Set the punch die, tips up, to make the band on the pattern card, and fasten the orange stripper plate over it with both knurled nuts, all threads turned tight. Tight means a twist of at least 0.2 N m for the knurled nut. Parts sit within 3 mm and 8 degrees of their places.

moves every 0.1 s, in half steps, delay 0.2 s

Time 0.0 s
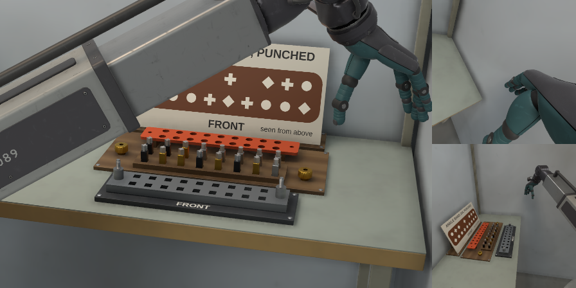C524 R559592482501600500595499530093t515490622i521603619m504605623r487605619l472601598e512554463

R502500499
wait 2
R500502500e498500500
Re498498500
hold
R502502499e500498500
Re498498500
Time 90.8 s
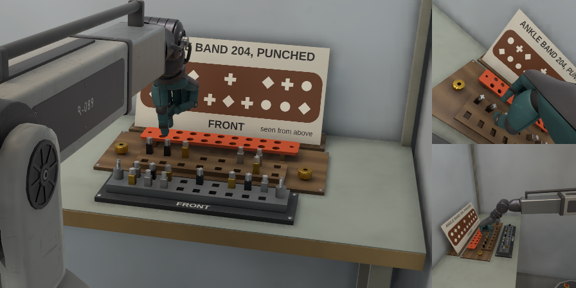C524 R481634566500600500519500598008t515528622i515567623m506536587r492531578l482532570e474582513

R502530499
R502526499
R502518499
R502508499
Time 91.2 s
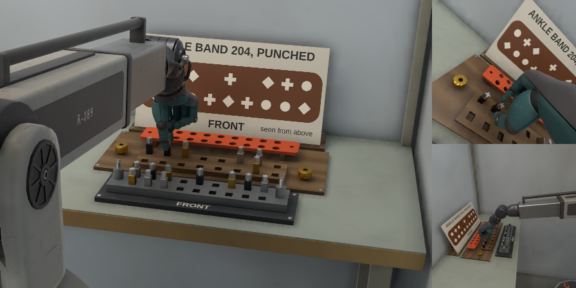C524 R481643567500600500519500598008t515528622i515567623m506536587r492531578l482532570e474589514

hold
hold
hold
hold
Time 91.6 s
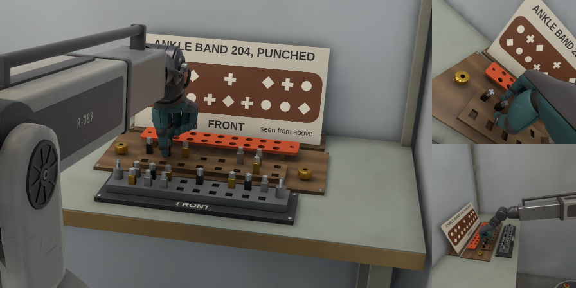C524 R481645567500600500519500598008t515528622i515567623m506536587r492531578l482532570e474592514

hold
R502498499
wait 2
Ri500502500
Rt500504500i500498500
Rt500505500
Rt500505500
Rt500505500i500496500
Rt500504500i501495499
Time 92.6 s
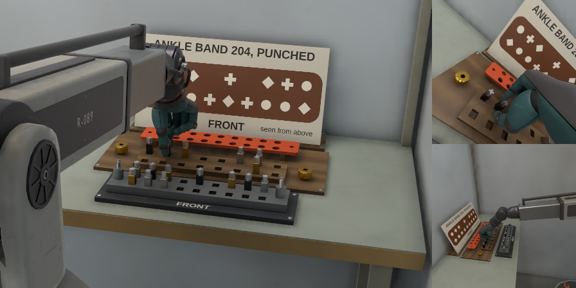C524 R481645567500600500519500598005t515531622i515566623m506536587r492531578l482532570e474592514

Rt500504500i501495499
Rt500504500
Rt500501499i499505501
Rt501505497i500501500m500499499r500500498l501500499
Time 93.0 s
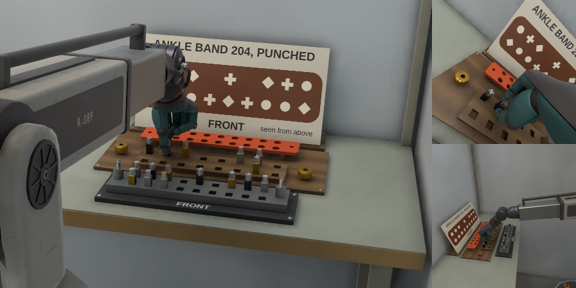C524 R481645567500600500519500598000t515536622i516561622m506536587r492531578l482532570e474592514

Rt501508496i501494499m500498496r500499496l501499496
Rt501510496i501490498l502499496
Rm500498496r500499496l502499496
R502490500t501510497i501490498m500498496r500499496l502500496
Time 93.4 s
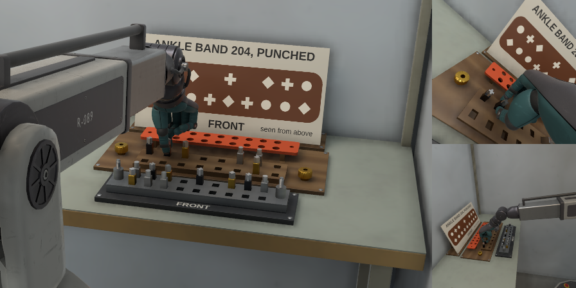C524 R481645567500600500519500598000t515539620i516563622m506536585r492531577l482532569e474592514

R502478500m500498496r500499496l501499496
R502460500t501511497i502490498m500499496r500499496l501499496
R502442499t501512496m500499496r500499496l500499496
R506434483i501491498m500499496r500499496
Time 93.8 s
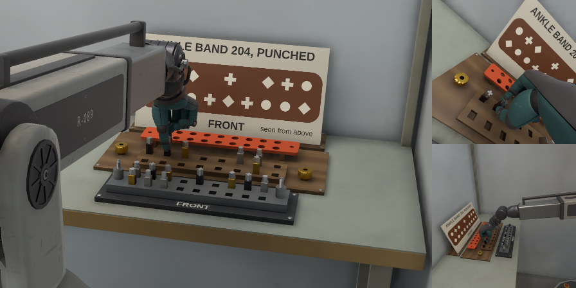C524 R481643567500600500519500598000t515539621i516561622m506534581r492530572l484531563e474590514

R511436457m500499496r500499496l500500498
R515454432502502500500m501499496r500499496l500501498
R518482412m501499496r500500496
R520496404502504499500m500499496
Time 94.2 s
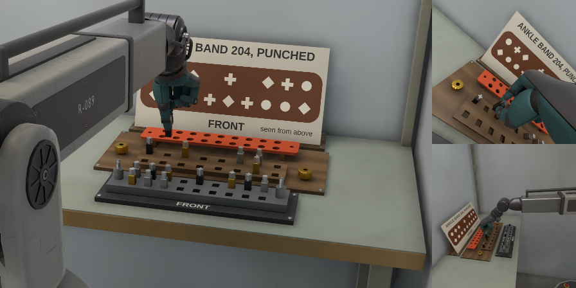C524 R482630563500600501519499598000t515539621i516561622m506533577r492528568l483530559e475578509

R521500398504504499500
R520506402t501513495m500500497r500501498
R521516406
R515532432
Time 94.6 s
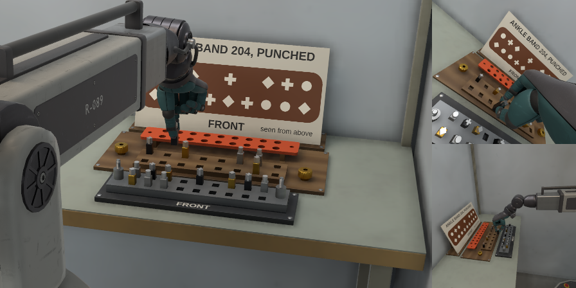C524 R486627542501600504522496598000t515539621i516561622m507532572r492528565l483531557e476577488

R509546465
R504548491
R502538499
R502522500
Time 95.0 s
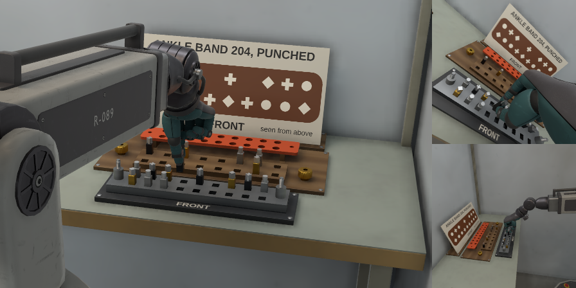C524 R488634528501600504522496597000t515539621i516561622m507532571r492529564l483531557e478582474

R502508500
hold
R502500500500502500500
hold
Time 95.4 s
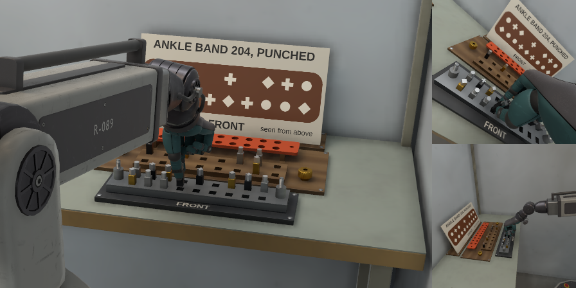C524 R489639528501600504522496597000t515539621i516561622m507532571r492529564l483531557e478586474

hold
hold
R502502499
R502508499498500501500
R502510499
